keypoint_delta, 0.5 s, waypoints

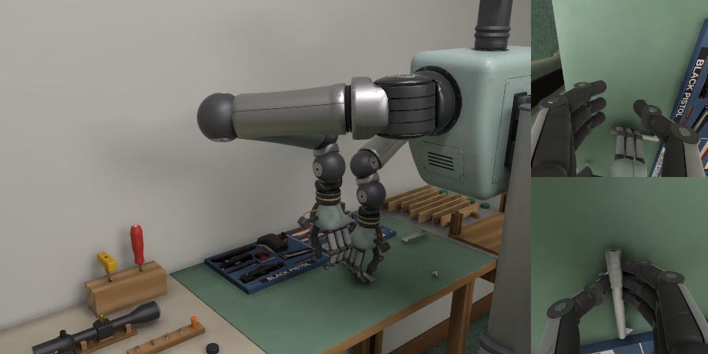R 269 720 1309, -4 100 -1, -89 -4 -45, 12, tips 0 -19 145, 23 10 146, 0 10 146, -23 8 146. L 148 603 1180, 0 100 0, -61 0 79, 34, tips 0 27 145, 23 -25 147, 0 -24 147, -23 -25 147. Base. Camera 739, 0 32 95, 100 0 0

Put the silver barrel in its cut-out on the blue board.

R499495500490500495510501505t500528486i500485494m500486494r500486494 L500500500497500503502500496t500500500i500500500m500500500r500500500 B500500500
